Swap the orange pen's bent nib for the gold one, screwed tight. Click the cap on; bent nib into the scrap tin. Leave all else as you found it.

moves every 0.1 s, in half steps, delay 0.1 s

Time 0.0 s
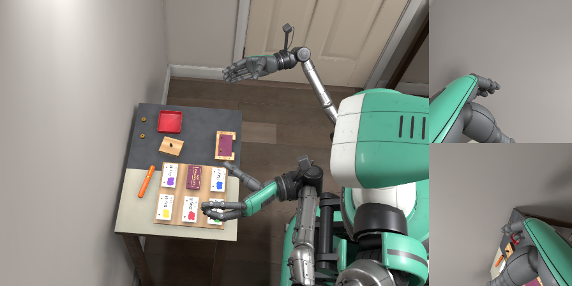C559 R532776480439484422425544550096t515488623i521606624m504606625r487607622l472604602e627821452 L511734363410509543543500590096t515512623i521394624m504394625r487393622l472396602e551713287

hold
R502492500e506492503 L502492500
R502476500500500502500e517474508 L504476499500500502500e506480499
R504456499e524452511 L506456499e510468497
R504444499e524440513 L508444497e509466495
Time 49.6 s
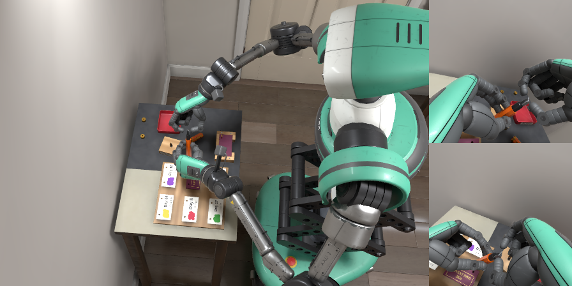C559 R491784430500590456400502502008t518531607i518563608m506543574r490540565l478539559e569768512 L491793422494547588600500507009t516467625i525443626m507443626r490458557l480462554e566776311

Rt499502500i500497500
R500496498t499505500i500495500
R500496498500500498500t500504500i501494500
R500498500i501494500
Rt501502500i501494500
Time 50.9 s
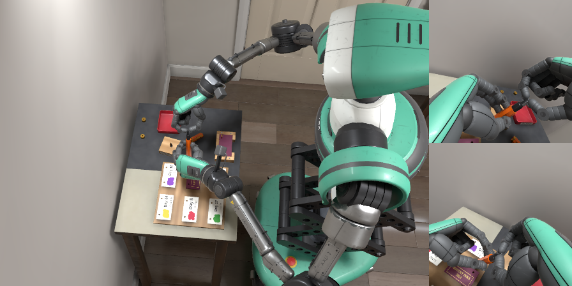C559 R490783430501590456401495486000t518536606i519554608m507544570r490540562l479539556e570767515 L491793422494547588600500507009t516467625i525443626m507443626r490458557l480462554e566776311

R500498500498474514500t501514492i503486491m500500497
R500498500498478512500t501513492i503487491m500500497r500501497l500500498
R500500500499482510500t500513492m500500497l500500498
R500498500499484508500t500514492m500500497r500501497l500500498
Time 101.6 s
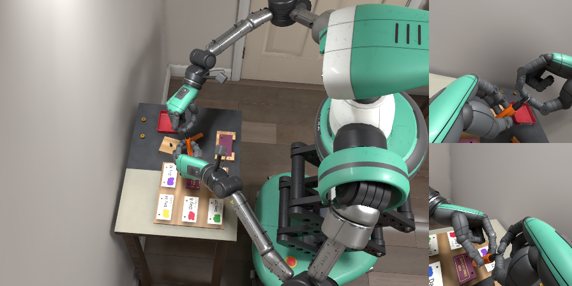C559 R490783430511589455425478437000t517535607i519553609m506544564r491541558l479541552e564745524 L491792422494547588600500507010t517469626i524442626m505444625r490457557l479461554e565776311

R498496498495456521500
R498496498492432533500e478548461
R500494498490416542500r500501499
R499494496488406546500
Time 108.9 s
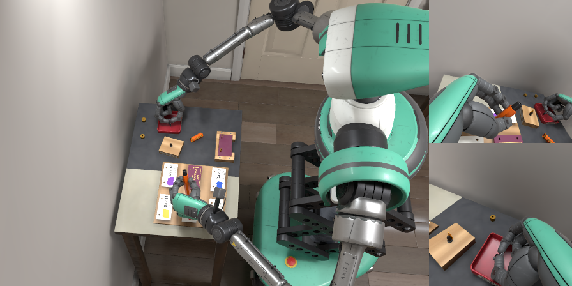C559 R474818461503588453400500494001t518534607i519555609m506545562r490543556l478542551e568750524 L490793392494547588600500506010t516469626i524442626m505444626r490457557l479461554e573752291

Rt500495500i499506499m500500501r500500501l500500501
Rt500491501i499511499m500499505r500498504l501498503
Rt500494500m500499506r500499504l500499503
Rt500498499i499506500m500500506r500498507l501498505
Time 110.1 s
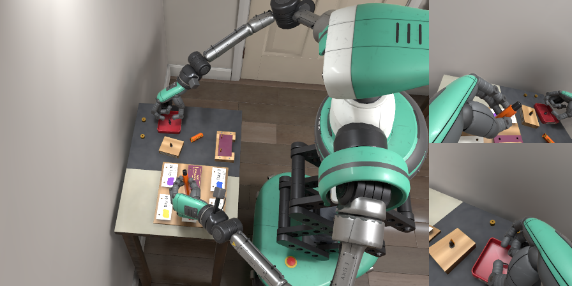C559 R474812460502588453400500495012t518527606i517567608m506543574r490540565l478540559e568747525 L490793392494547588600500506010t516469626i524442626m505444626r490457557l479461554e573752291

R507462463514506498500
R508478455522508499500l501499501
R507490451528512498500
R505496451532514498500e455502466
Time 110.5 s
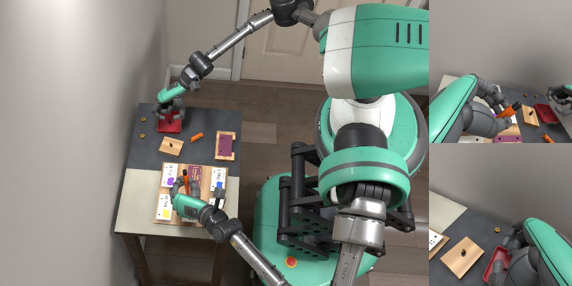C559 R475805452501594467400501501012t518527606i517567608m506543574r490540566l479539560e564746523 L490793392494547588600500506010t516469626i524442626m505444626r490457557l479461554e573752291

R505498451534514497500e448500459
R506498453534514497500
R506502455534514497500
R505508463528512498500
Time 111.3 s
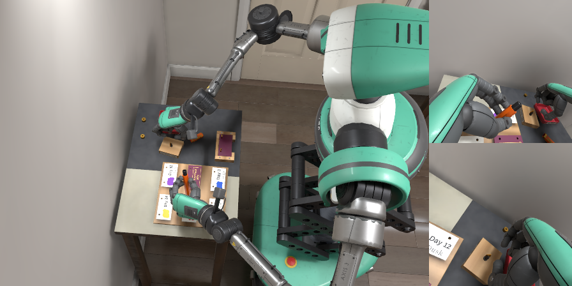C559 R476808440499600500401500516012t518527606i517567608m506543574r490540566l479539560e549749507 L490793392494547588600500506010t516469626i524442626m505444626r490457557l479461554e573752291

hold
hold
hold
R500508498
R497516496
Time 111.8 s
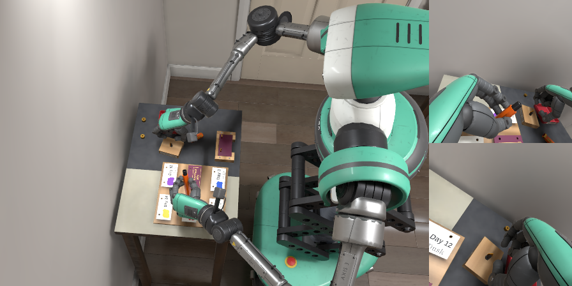C559 R477809440499600500401499516012t518527606i517567608m506543574r490540566l479539560e549749507 L490793392494547588600500506010t516469626i524442626m505444626r490457557l479461554e573752291

R497528496
R498534498
R500532500
R500522500
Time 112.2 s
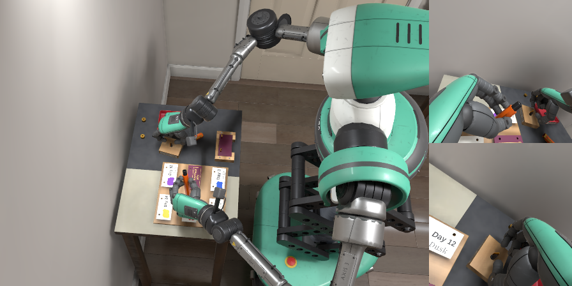C559 R476815439500600500401500516012t518527606i517567608m506543574r490540566l479539560e549752505 L490793392494547588600500506010t516469626i524442626m505444626r490457557l479461554e573752291

hold
R500502500
hold
R500500500
hold
R500502500e496494501
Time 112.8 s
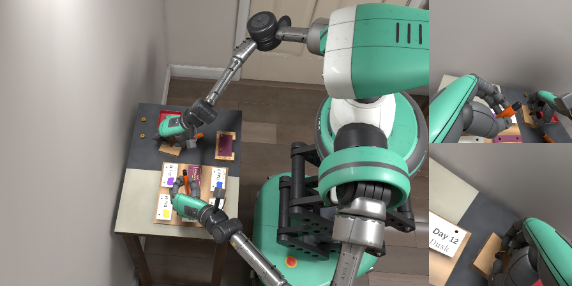C559 R476817439500600500401500516012t518527606i517567608m506543574r490540566l479539560e549753505 L490793392494547588600500506010t516469626i524442626m505444626r490457557l479461554e573752291

R500504500
R500506500
R500506500
R502506500
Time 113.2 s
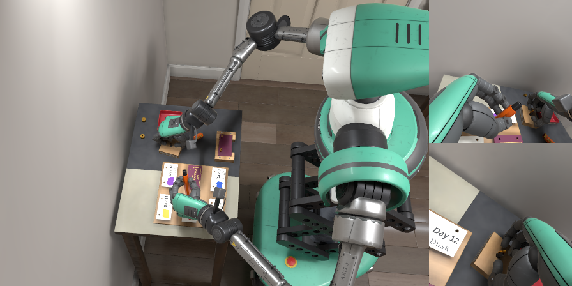C559 R476818439499600500401499516012t518527606i517567607m506543574r490540566l479539560e549752505 L490793392494547588600500506010t516469626i524442626m505444626r490457557l479461554e573752291

R502508500
R500500500
Ri500500501
hold
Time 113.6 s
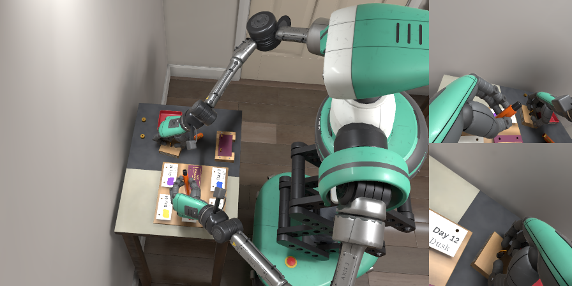C559 R476819439499600500401499516012t518527606i517566607m506543574r490540566l479539560e549753505 L490793392494547588600500506010t516469626i524442626m505444626r490457557l479461554e573752291

hold
hold
R502500500
hold
hold
R500498500
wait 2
Rt500502500i500498500
Rt500505500i501495500
hold
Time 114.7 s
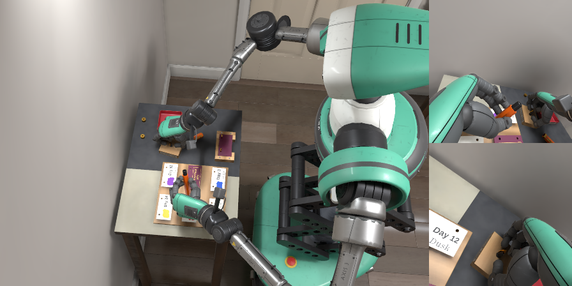C559 R476818439500600500401500516010t518529606i518565608m506543574r490540566l479539560e549753505 L490793392494547588600500506010t516469626i524442626m505444626r490457557l479461554e573752291

Ri501495500
Ri500495500
Rt500501500i500495500
Rt500502500i500495500
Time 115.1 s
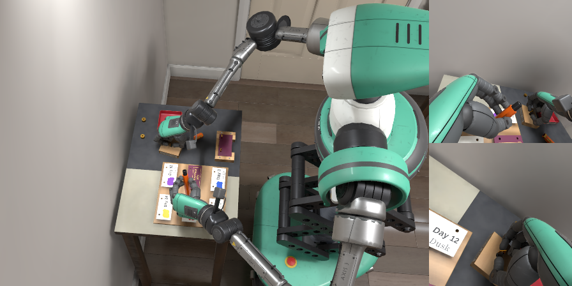C559 R476818439500600500401500516003t518533606i518559608m506543574r490540566l479539560e549753505 L490793392494547588600500506010t516469626i524442626m505444626r490457557l479461554e573752291

Rt500503500i501495500
Rt500504501i501495500
Ri501495499
Rt500500499i500499499
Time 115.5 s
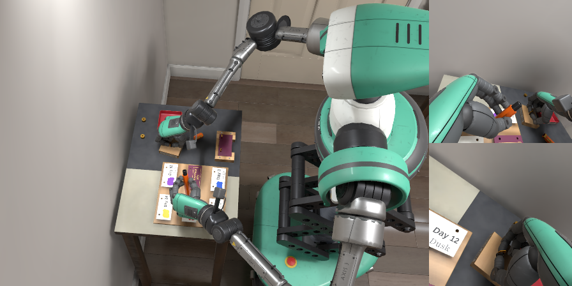C559 R476818439499600500401500516000t518535607i519554609m506543574r490540566l479539560e549753505 L490793392494547588600500506010t516469626i524442626m505444626r490457557l479461554e573752291

Rt500502497i500497497m500500498r500500498l500501498
Rt500504497i500496497m500500497r500500497l501500497
R502496500m500500497l501500497
R502492500i501495498m500500497r500500497l501500497
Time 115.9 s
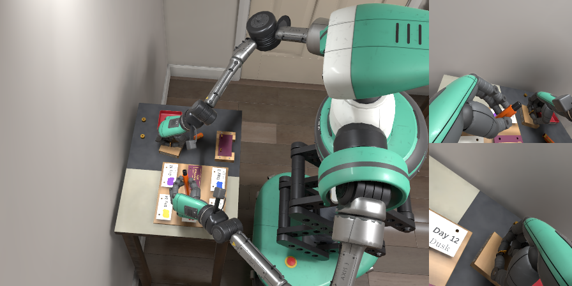C559 R476818439500600500401500516000t518535606i519554608m506543572r490540564l479539558e549753505 L490793392494547588600500506010t516469626i524442626m505444626r490457557l479461554e573752291

R500482500t501505498m500500497r500500497
R500474500m500500497l500500498
R500462500m500500497r500500497l500500498
R500454500498498498500
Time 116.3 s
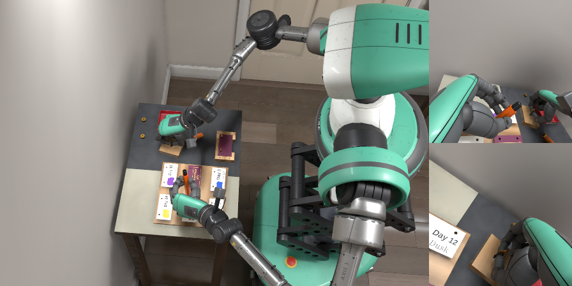C559 R476813439499600500401500516000t518535606i519554608m507544568r491540561l479539555e549751506 L490793392494547588600500506010t516469626i524442626m505444626r490457557l479461554e573752291

R502450500494490499500m500500497r500500497l500501498
R504450501490482501500
R504454501486476502500m500500497r499501498l500501498 L501498508
R504458501482472502500e523476539 L500498518
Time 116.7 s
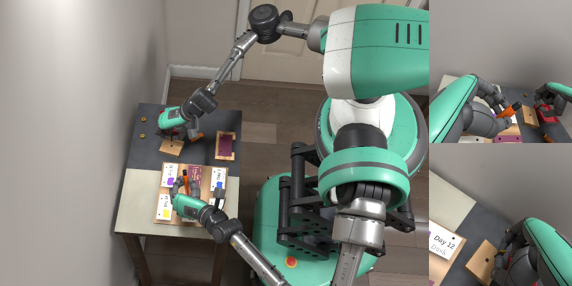C559 R477803439499600494400500505000t518535606i519554608m507544565r490540558l479540552e551747511 L490793393494547588600500506010t516469626i524442626m505444626r490457557l479461554e573753291

R506460501480468503500 L502498544
R506460503480468505500m500501499r500501499l500501499 L503498570
R506460503480470505500 L504498590
R506460503480470503500 L503498598
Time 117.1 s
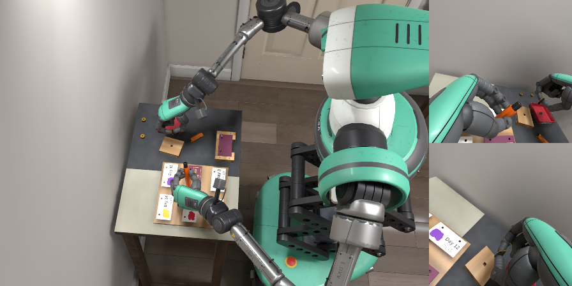C559 R478796439500598482401497485000t518535606i519554608m507544564r490541557l478541551e557743519 L490793403494547588600500506010t516469626i524442626m505444626r490457557l479461554e570765299

R504460501482468502500m500501499r500501499 L504498590
R502460502482468502500 L504498574e480548557
R504460501480470505500 L502500546e485526536
R504460501480470505500 L501500524e493512519
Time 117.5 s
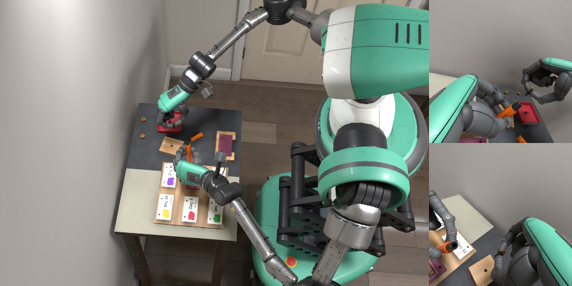C559 R479788438504595470407492464000t518535606i519554608m507545563r490542556l478541551e561740523 L491793421494547588600500506010t516469626i524442626m505444626r490457557l479461554e566776310

R504462501482470502500 Le499506508
R506464499482470502500
R513470494484474502500
R522480487488480502500 L500498500
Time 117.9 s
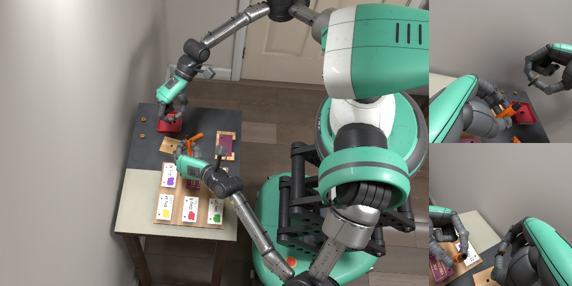C559 R481779438510590458418483445000t518535606i519554608m507545562r490542556l478541551e562741524 L491793422494547588600500507010t516469626i524442626m505444626r490457557l479461554e566776311

R533492477492488501500
R540504470
R535510473
R524514481e503496504
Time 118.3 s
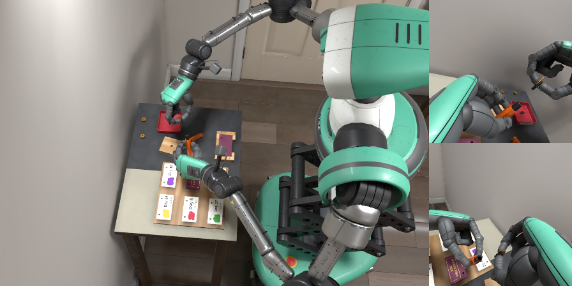C559 R488779433511589455422480441000t518535606i519554608m507545562r490542556l478541551e564742525 L491792422494547588600500507010t516469626i524442626m505444626r490457557l479461554e566776311

R511514488
R503508494
hold
hold
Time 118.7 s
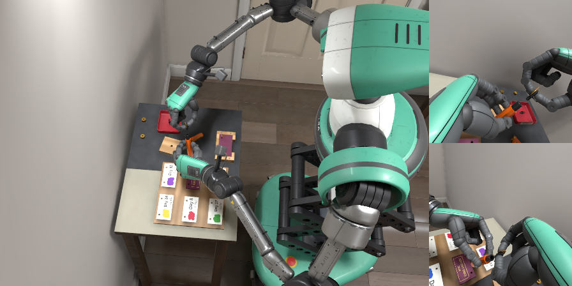C559 R489781431512589455422481441000t518535606i519554608m507545562r490542556l478541551e564742525 L491793422494547588600500507010t516469626i524442626m505444626r490457557l479461554e566777311

R500500500
hold
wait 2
R502504498497502505500
R501508496493504505500
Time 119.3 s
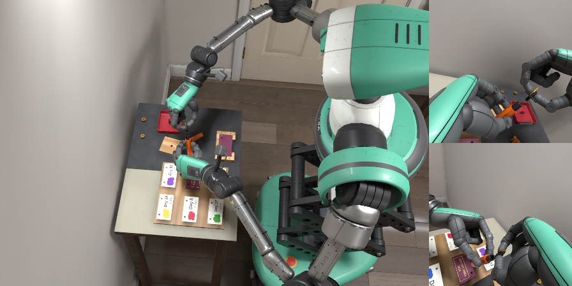C559 R489781431510588455421479442000t518535606i519554608m507545562r490542556l478541551e565742525 L491792422494547588600500507010t516469626i524442626m505444626r490457557l479461554e566777311

R501510496495502505500
R501506496
hold
hold
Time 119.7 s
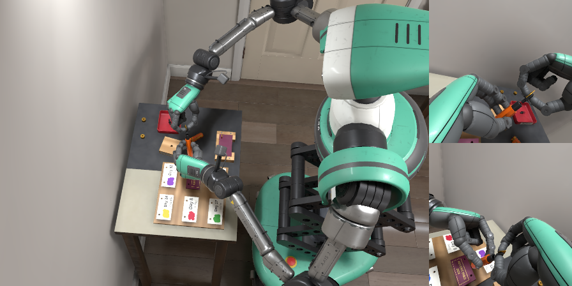C559 R489783430508588452421476443000t518535606i519554608m507545562r490542556l478541551e565743525 L491792422494547588600500507010t516469626i524442626m505444626r490457557l479461554e566777311

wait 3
R500500500498500498500
hold
R502502498498500498500
R502502498
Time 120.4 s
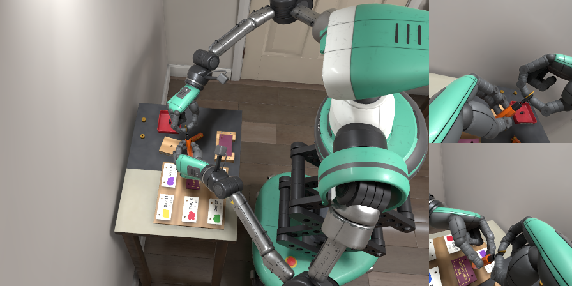C559 R490783430509587451421476443000t518535606i519554608m507545562r490542556l478541551e565743525 L491792422494547588600500507010t516469626i524442626m505444626r490457557l479461554e566777311

R500504498
hold
R502504498
R502504498
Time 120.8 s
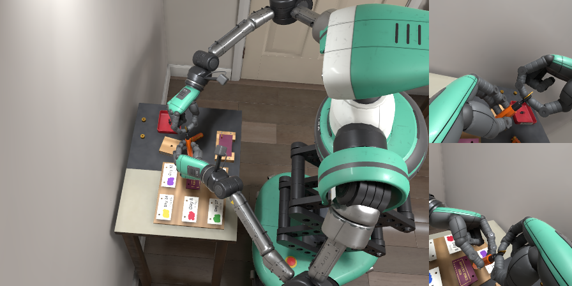C559 R490784429509587451421476443000t518535606i519554608m507545562r490542556l478541551e565744525 L491792422494547588600500507010t516469626i524442626m505444626r490457557l479461554e566777311

R502504498
R500504498
R502504498
hold
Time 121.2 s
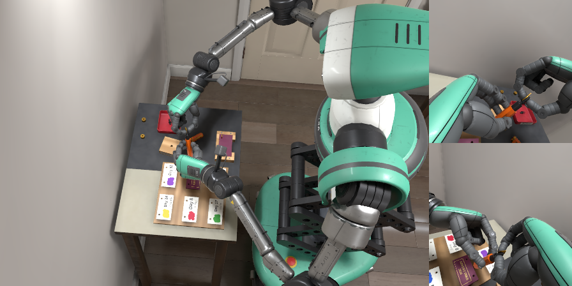C559 R490785429509587451421476443000t518535606i519554608m507545562r490542556l478541551e565744524 L491792422494547588600500507010t516469626i524443626m505444626r490457557l479461554e566777311

hold
R500500500
hold
hold
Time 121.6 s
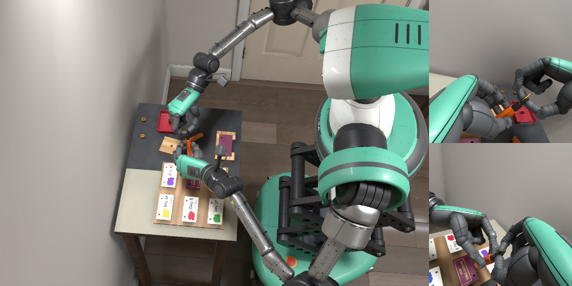C559 R490785429509587451421476443000t518535606i519554608m507545562r490542556l478541551e565744524 L491793422494547588600500507010t516469626i524443626m505444626r490457557l479461554e566777311

R502500502503516494500r500501500
R504500501506532485500t501506497
R504500501507548477500e502498502
R504500501508558469500
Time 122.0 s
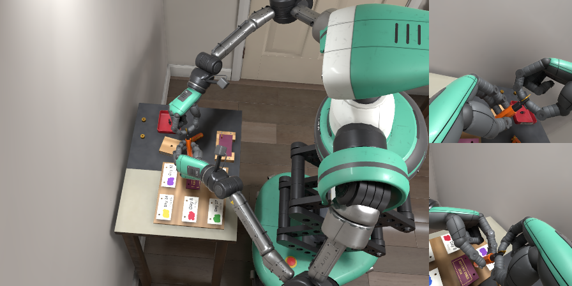C559 R490785429508588452412484455000t518535606i519554608m507545562r490543556l478541551e565743525 L491793422494547588600500507010t516469626i524443626m505444626r490457557l479461554e566777311

R502500502507568463500
R500500502509572460500
R502500502511576460500
R502500500510576458500
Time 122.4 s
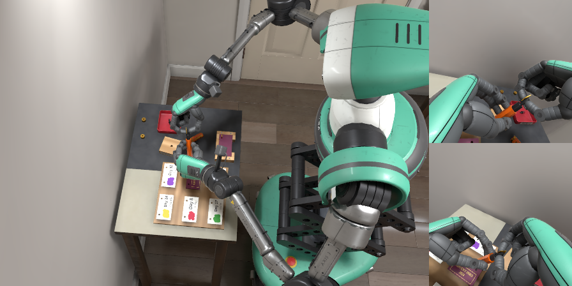C559 R490785430507588454401513510000t518535606i519554608m507545562r490543556l478541551e560744521 L491793422494547588600500507010t516469626i524443626m505444626r490457557l479461554e566777311

R502500500510576458500
R502500498510576458500
R504498497510576458500e444484441
R506498497508576458500
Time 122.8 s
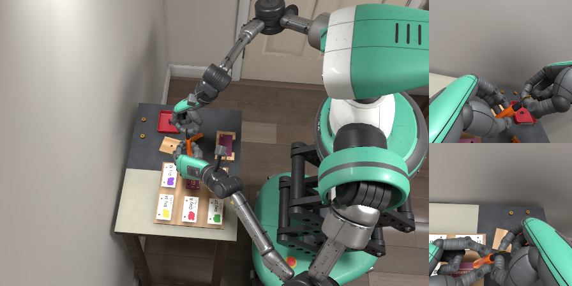C559 R491785430508589455429537560000t518535606i519554608m507545562r490543556l478541551e549744510 L491793422494547588600500507010t516469626i524443626m505444626r490457557l479461554e566776311

R506498497508574458500e451486436
R505500495508574456500e453480438
R503498495509564462500e461462451
R501496496506550471500e471456466
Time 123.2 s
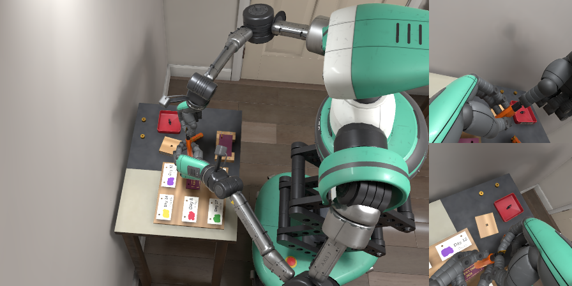C559 R492785429509589455474545585000t518535606i519554608m507545562r490543556l478541551e540739498 L491793422494547588600500507010t516469626i524443626m505444626r490457557l479461554e566776311

R502496498504530483500
R502498500501512492500
Rt500504498i500497498
Rt500503499i500498499m500499502r500499501l500500501
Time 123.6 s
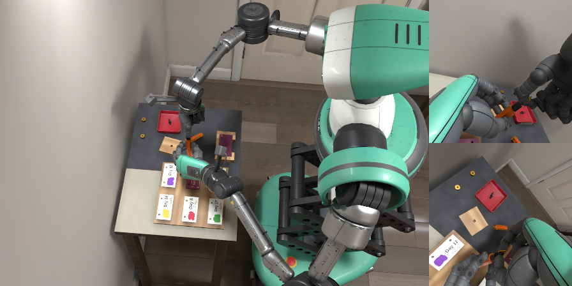C559 R492785429510589456495545589000t518535606i519554608m507545562r490543556l478541551e538736496 L491792422494547588600500507010t516469626i524443626m505444626r490457557l479461554e566777311

Rt500502499m500499503r500499502
Rt500501500i500499500m500500501r500500501
Rt500499500i500499500m500501499r500501499l500500499
Ri500501500m500500498
